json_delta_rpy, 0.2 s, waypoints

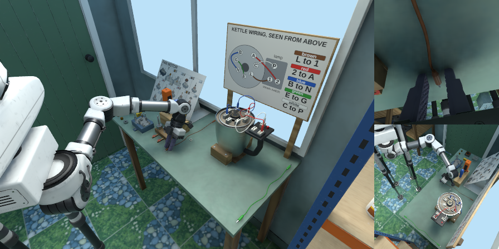R 582 338 15, -45 -20 -87, 42 -91 -1, 22. Base. Camera 503 -428 726, 19 78 -60, 96 -27 -5

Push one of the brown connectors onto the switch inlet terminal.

{"arm": {"position": {"x": -0.9, "y": -0.3, "z": -2.0}, "rotation": {"roll": 0.0, "pitch": 0.3, "yaw": 0.0}, "grip": 0.00}, "base": {"forward": -0.1, "left": 0.0, "turn_left": 0.0}}
